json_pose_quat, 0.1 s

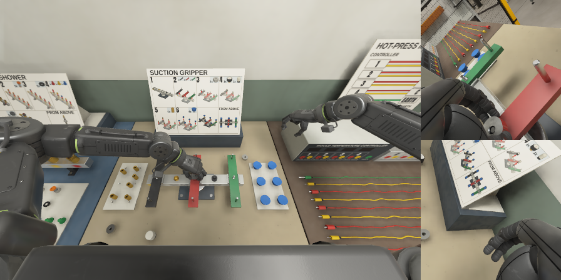R 508 -329 222, 0 0 -100, 77 64 0, 40, tips 13 13 105, 20 65 106, 5 65 105, -9 34 55, -18 33 50. L 355 62 119, 1 2 -100, 16 99 2, 20, tips 20 -25 103, 19 -58 105, 5 -59 104, -8 -33 50, -18 -34 45. Base. Head 0 52. Camera 127 -2 650, 61 0 -79, 0 -100 0
{"right": {"position": [0.508, -0.329, 0.222], "rotation": [0.003, -0.422, -0.906, -0.001], "gripper": 0.040, "thumb": [0.013, 0.013, 0.105], "index": [0.020, 0.065, 0.106], "middle": [0.005, 0.065, 0.105], "ring": [-0.009, 0.034, 0.055], "little": [-0.018, 0.033, 0.050]}, "left": {"position": [0.355, 0.062, 0.119], "rotation": [0.003, 0.080, 0.997, 0.008], "gripper": 0.020, "thumb": [0.020, -0.025, 0.103], "index": [0.019, -0.058, 0.105], "middle": [0.005, -0.059, 0.104], "ring": [-0.008, -0.033, 0.050], "little": [-0.018, -0.034, 0.045]}, "base": [0.000, 0.000, 0.000], "head": [-0.002, 0.909]}

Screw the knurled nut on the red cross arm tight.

{"right": {"position": [0.508, -0.329, 0.221], "index": [0.020, 0.066, 0.105], "little": [-0.017, 0.033, 0.050]}, "left": {"position": [0.358, 0.060, 0.120], "rotation": [0.003, 0.373, 0.928, 0.003], "gripper": 0.005, "thumb": [0.010, -0.036, 0.100], "index": [0.019, -0.052, 0.103], "middle": [0.005, -0.051, 0.102], "ring": [-0.008, -0.034, 0.049], "little": [-0.017, -0.034, 0.045]}, "head": [0.001, 0.907]}
